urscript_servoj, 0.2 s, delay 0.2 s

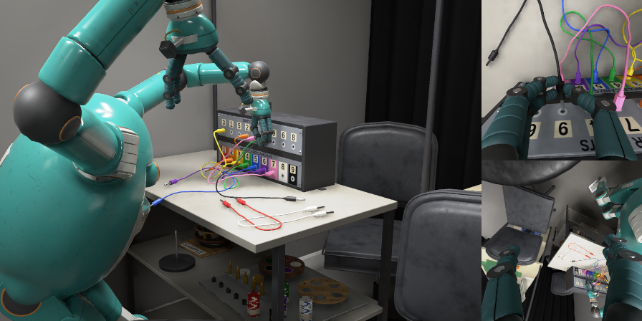R joints 107 129 -28 103 139 -115 -116, 280 -402 392, 25 25 -94, -83 55 -7, 126, tips 0 -75 146, 12 74 147, -12 74 147. L joints -51 131 89 86 105 -92 -40, 524 371 155, 4 3 -100, -36 93 1, 6, tips 0 10 144, 12 -13 146, -12 -13 147. Torso joints 366. Base. Camera 205 -1299 490, 14 96 -23, 99 -15 0
servoj([1.8739, 2.2453, -0.4960, 1.7896, 2.4295, -2.0081, -2.0314]) # right
rq_move(0) # right
set_thumb([0.000, -0.075, 0.146]) # right
set_index([0.012, 0.074, 0.147]) # right
set_middle([-0.012, 0.074, 0.147]) # right
servoj([-0.8961, 2.2786, 1.5619, 1.4975, 1.8288, -1.6020, -0.6995]) # left
rq_move(243) # left
set_thumb([0.000, 0.010, 0.144]) # left
set_index([0.012, -0.013, 0.146]) # left
set_middle([-0.012, -0.013, 0.147]) # left
set_torso([0.366])
set_base([0.000, 0.000, 0.0000])

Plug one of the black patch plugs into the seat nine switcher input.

servoj([1.8731, 2.2440, -0.4921, 1.7875, 2.4294, -2.0104, -2.0301]) # right
servoj([-0.8352, 2.2915, 1.4793, 1.4652, 1.8506, -1.5756, -0.7277]) # left
rq_move(255) # left
set_thumb([0.000, -0.017, 0.126]) # left
set_index([0.012, 0.010, 0.135]) # left
set_middle([-0.012, 0.012, 0.134]) # left
set_base([0.000, 0.000, -0.0001])
